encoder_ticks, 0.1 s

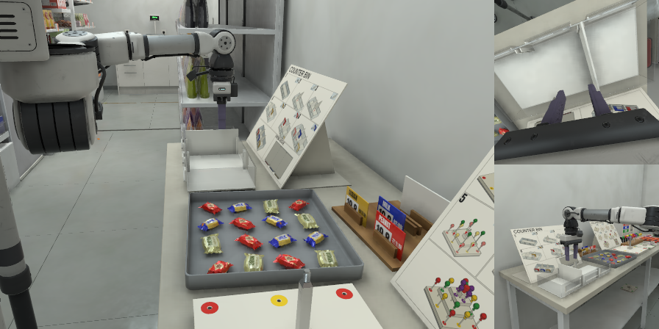R joints -84 101 88 89 79 92 17, 673 351 969, 1 0 -100, 38 92 1, 43. Torso joints 621. Base. Camera 228 -662 1247, 44 83 -35, 89 -46 2
1089,3197,3046,3061,2950,3095,2246,43,621,0,0,2048

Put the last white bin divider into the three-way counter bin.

1095,3203,3031,3148,2940,3092,2231,43,621,0,0,2048
